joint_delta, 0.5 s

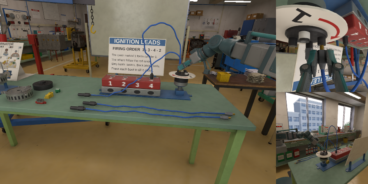R joints 64 97 58 39 22 -50 -28, 424 -614 192, 57 -52 -63, 68 74 0, 18. Torso joints 582. Base. Camera 612 287 389, 7 -92 -38, -100 -9 3

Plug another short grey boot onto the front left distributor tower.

R500488500500502508496482
